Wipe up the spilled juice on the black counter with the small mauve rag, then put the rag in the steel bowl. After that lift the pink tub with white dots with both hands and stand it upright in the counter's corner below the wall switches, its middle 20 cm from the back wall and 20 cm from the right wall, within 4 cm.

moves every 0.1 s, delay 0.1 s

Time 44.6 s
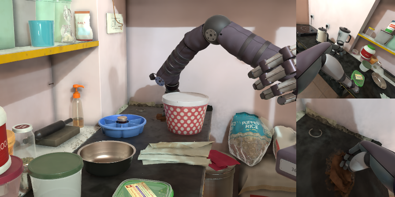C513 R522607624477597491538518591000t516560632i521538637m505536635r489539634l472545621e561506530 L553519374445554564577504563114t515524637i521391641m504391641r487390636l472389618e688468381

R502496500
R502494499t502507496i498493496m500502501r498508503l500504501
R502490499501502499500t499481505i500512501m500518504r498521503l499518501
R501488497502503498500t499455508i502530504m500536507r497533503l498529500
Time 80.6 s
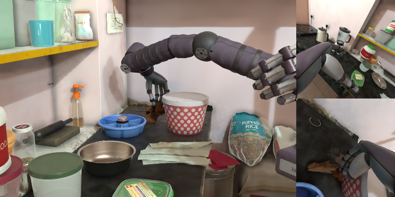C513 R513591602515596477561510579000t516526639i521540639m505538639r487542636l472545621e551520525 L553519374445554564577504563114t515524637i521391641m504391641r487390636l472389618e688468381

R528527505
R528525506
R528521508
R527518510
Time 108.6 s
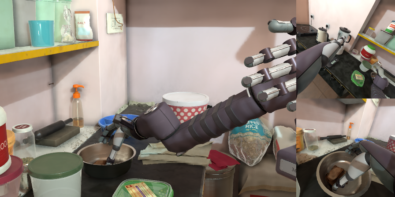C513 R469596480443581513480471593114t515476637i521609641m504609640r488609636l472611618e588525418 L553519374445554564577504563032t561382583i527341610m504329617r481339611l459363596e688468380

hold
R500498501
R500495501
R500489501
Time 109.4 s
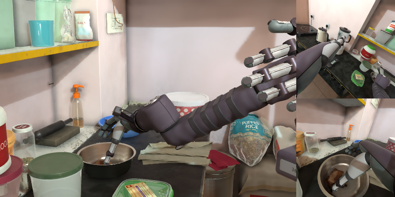C513 R469588480443581513480471593114t515475637i521609640m504609640r488611636l472611618e590519419 L553520374445554564577504563032t561382583i527341610m504329617r481339611l459363596e688468380

R506448510498498502500e514461513 L503509533503505499500
R513453522496495503500 L504514545504507499500
R520461534493492504500 L505518557505508498500
R528471548491488506500 L506520564506509498500
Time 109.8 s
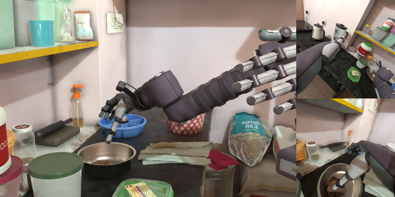C513 R472573484441580508476473593114t515475637i521609640m504609640r488610636l472611618e594508423 L555524386450551570581500558032t561382583i527341610m504329617r481339611l459363596e688468381

R535480558488485507500 L506522568507510498500
R539485565487483509500e491502503 L506522570507510498500
R541487569486483509500e476495515 L506523570507510498500
R542487570486482510500e463484531 L506522570507510498500
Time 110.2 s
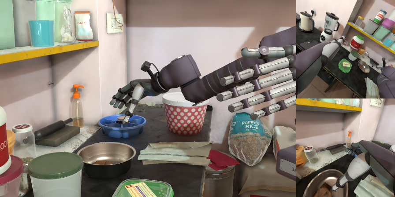C513 R483567502435575487462483591114t515475637i521609640m504609640r488610636l472611618e593507424 L557530408459547578587494549032t561382583i527341610m504329617r481339611l459363596e684466385

R542487570486482510500e455469552 L506523570507511498500
R542488570486482510500e451458572 L505522569507511498500
R542489570485482510500e452453592 L505523569507510498500
R542489570485482510500e458453606 L505523569507510498500
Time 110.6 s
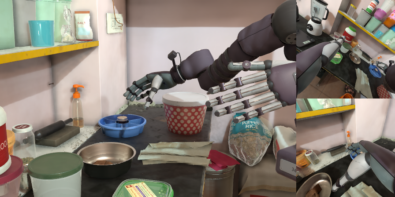C513 R495563522433565464447491584114t515475637i521610640m504609640r488610636l472611618e579496442 L559537430469542585592489538032t561382583i527341610m504329617r481339611l459363596e676464393

R542490569486483509500e468458616 L506523569507510498500
R544490567487485509500e481465615 L506523569507510498500
R547491564489489508500e493473607 L506523569507510499500
R551493561492493506500e502481594 L506523569507510498500
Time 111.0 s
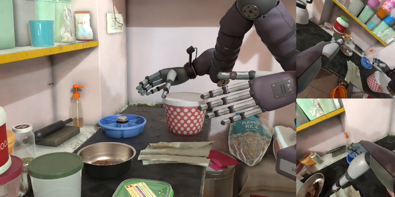C513 R509560542435552445434497575114t515475637i521610640m504609640r488610636l472611618e571485477 L561545452480537591595485527032t561382583i527341610m504329617r481339611l459363596e665464403

R555495557494497504500e508486580 L506523569507510498500
R557497554496500503500e513490569 L506523568507510498500
R559499553497502502500e517491564 L506524569507510498500
R559500552498503502500e523492561 L506524569508510498500
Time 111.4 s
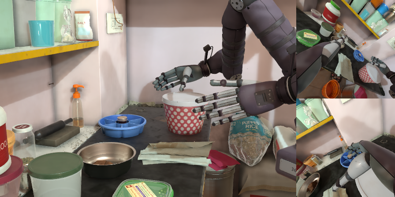C513 R526559559434546441433498574114t515475637i521610640m504609640r488610636l472611618e575481500 L563552474491530595597481515032t561382583i527341610m504329617r481339611l459363596e654467415

R560500552498504501500e530492561 L506524569507510498500
R558500550498504501500e535493558 L506523567507509498500
R554499547499504501500e535495552 L506521563507509499500
R551499543499503501500e521504545 L505520559506508499500
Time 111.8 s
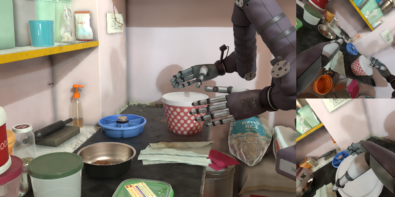C513 R543560575430544443436499577114t515475637i521610640m504609640r488610636l472611618e585478519 L566559495502523597598478503032t561382583i527341610m504329617r481339611l459363596e644472428

R546503539499503501500e505514540 L505520558506508499500
R544508537499503500500e491525539 L505520558506508498500
R537518532e484532540 L505522559506508498500
R531528527499502500500e487534542 L506523560505507498500
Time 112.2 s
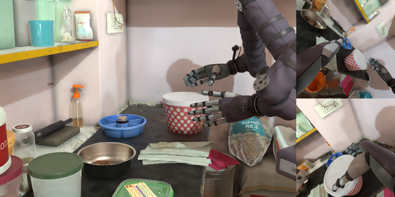C513 R557562587429543445439500579114t515475637i521610640m504609640r488610636l472611618e585484531 L568565514511517598597477493032t561382583i527341610m504329617r481339611l459363596e637479439

R521541518e490535542 L507526559504505499500
R513552511e495535540 L508527557
R507556505500501501500e494535536 L509527551
R503554502 L508525545501501500500
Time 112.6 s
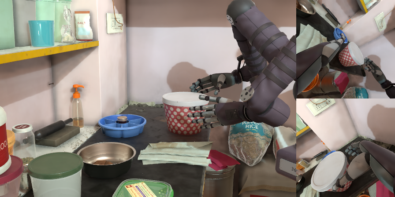C513 R562576592428542445439500579114t515475637i521610640m504609640r488610636l472611618e583495544 L570573532516513598596476487032t561382583i527341610m504329617r481339611l459363596e632488450

R502544500 L507520535
R501533499e494524517 L505516525
R501520499e498514510 L503510515
R500510499e501506505
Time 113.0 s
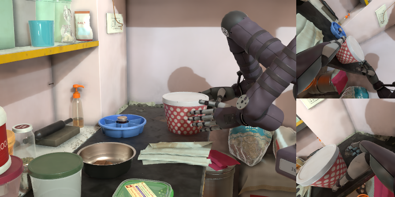C513 R562588592427541445440500580114t515475637i521610640m504609640r488610636l472611618e581503550 L572579541517513598596476486032t561382583i527341610m504329617r481339611l459363596e631494457

Re500502502 L501501503500499500500
hold
hold
hold
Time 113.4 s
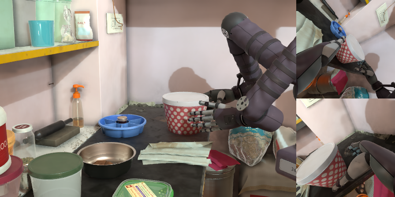C513 R562589592427542445440500580114t515475637i521610640m504609640r488610636l472611618e581503551 L572579542516513598596476487032t561382583i527341610m504329617r481339611l459363596e631494458

R501499499
hold
L501499498
R501499498 L501498498
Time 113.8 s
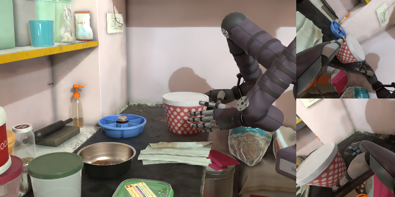C513 R562589592427542445440500580114t515475637i521610640m504609640r488610636l472611618e581503551 L572579542516513598596476487032t561382583i527341610m504329617r481339611l459363596e631494458

hold
hold
hold
hold
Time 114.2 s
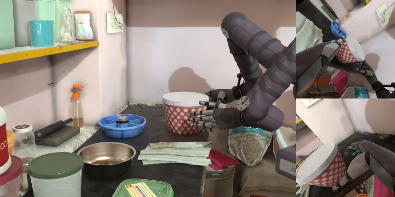C513 R562589592427542445440500580114t515475637i521610640m504609640r488610636l472611618e581503550 L572579542516513598596476487032t561382583i527341610m504329617r481339611l459363596e631494457

Rt500499500i500502499m500501500
Rt500492496i500509495m500506497r500503499l500501499
Rt500484490i500517489m500514492r500510494l499506496
Rt500481486i500520485m500520486r500514491l498514490
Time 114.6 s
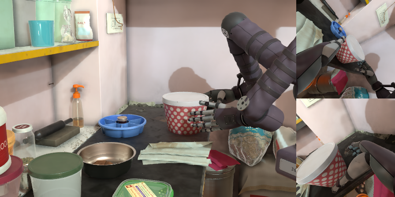C513 R562589592427542445440500580114t515467633i521618636m504616637r488614634l472610619e581503550 L572579542516513598596476487032t561382583i527341610m504329617r481339611l459363596e631494457

Rt500486488i500515488m500513489r500515489l498520486
Rt500492492m500511491
Rr500509493l498513488
Rr500507495l499508492
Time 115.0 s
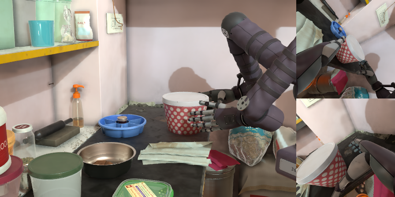C513 R562589592427542445440500580114t515453621i521633624m504632624r487629623l470628606e581503550 L572579542516513598596476487032t561382583i527341610m504329617r481339611l459363596e631494457

Rt500500501i500498502m500498502r500500501l500498501
R497500497t500510510i500488510m500488510r500488509l501494506 L500502502
R493501493t500511510m500488510 L499505507
R485503488500500499500i500489508m500493506r500495504l501496503 L498510513
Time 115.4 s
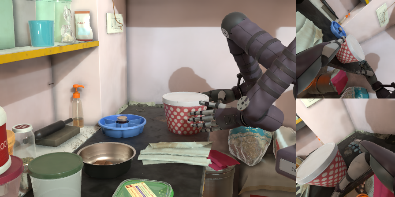C513 R562590591427542445440500580114t515460628i521624632m504624632r487623628l470624609e581503550 L572580543516513598596476487032t561382583i527341610m504329617r481339611l459363596e631494458

R478505484t500505503m500496503r500498502 L497514519e497518516
R475506482t500499499i500499500m500498500r500499501 L497514521
R477505482t500504501i499493503m500494502l500499501 L498510520
R481503485t500499499i499500500m500499500 L498505516500500500500
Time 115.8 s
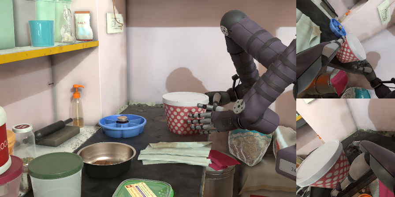C513 R554591586428542445440500580114t515463630i521619634m504619634r488621630l471621611e579501546 L571584549517513598596476487032t561382583i527341610m504329617r481339611l459363596e630499462

R485501487t500504502i500499500m500499500 L499502513
R488500489t500498500i500504499m500502500 L500500510
R491499490t502500501 L500500508
R495499490t500499500 L501499507
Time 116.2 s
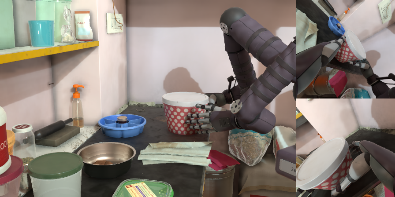C513 R550592583428542445440500580114t516464632i521620635m504620635r488620630l471621612e578499544 L571585553517513598596476487032t561382583i527341610m504329617r481339611l459363596e630501464

R498499490t499501500 L500499507
R500499492 L501499506
R500499493i501497501 L501499505m501504504
L501499504m501504503
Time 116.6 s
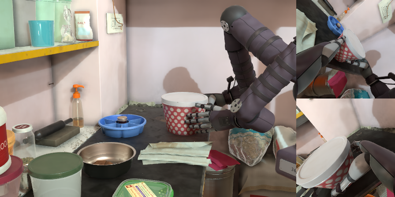C513 R549592581427542446440500580114t515466632i520624633m504620635r488620630l471621612e578498543 L570585555516513598596476488033t561382583i527340609m504328616r481339611l459363596e631501464

Ri502493502 Lm501503502
Ri502492503 L502499503m501500499
Ri502490503 Li501502502m501500500
Lm501501501
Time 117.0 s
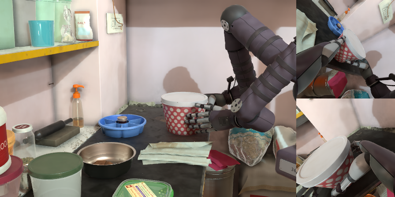C513 R549592581427542446441500580114t515465632i521624633m504620635r488620630l471621612e578498543 L570585555515513598596476489033t561382583i526339608m504328614r481339611l459363596e631501465

Ri501489504 Li501503504
Ri501489504
R500499496i502488504 Li501504505m501502503
R500499494
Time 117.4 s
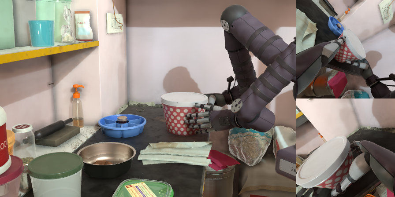C513 R550592581427542446441500581114t515465632i521622633m504620635r488620630l471621612e578498543 L570585555514514598596476489033t561382583i527339608m504328614r481339611l459363596e631501465

R500499492i502488504
R500499491i501487504 Lm500503503
R500500492 Li502505506
R500500493i502486505
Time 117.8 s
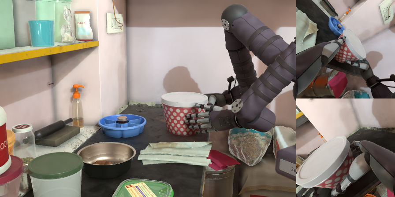C513 R550592580427543447441500581114t515466632i520622633m504620635r488620630l471621612e579497542 L570585554513514598596476490033t561382583i527339607m504328615r481339611l459363596e631501465

Ri502485505 Lm500503504
Lm500504505
Ri502483505 Li501507507
hold
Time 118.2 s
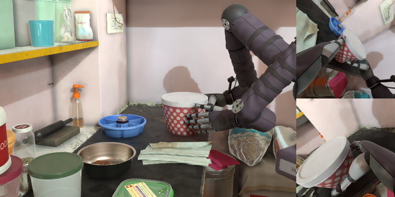C513 R550592579427543447441500581114t515466632i521623633m504620635r488620630l471621612e579497542 L570585554513514598597475491033t561382583i527339608m504329616r481339611l459363596e631501465

Ri502482506
Ri502482506 Li502507507
Ri502481506 Le491504496
Li501507508e480503484
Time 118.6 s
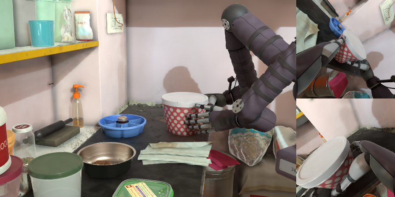C513 R550592580427543447441500581114t515466632i521622634m504620635r488620630l471621612e579497542 L570585554512514598597475491032t561382583i527340609m504329616r481339611l459363596e631501465

Ri502481505 Li501507508e470504473
Ri502481505 Le462506464
Ri502480505 Le460509461
Le460513459
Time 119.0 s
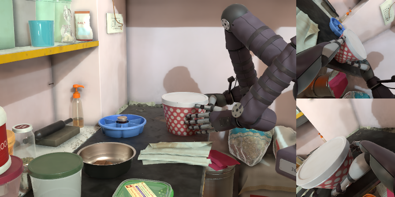C513 R550592580427543447442500581114t515466632i521621634m504620635r488620630l471621612e579497542 L570585554512514598597476492032t561382583i527340609m504329616r481339611l459363596e623501456

Li501508509e461516459
Ri502480505 Le462520458
Le463523459
L504498505e464527459
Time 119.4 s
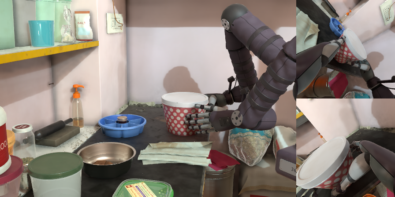C513 R550592580427543447442500581114t515466632i521620634m504620635r488620630l471621612e579497542 L569585554512514598597476492032t561382583i527340609m504330617r481339611l459363596e613504445

R499499494i502480505 L504497505e467528462
R498497494 L504494505
R498493495i502480505 L504490506i500509509
R498487496 L505483507m500502502
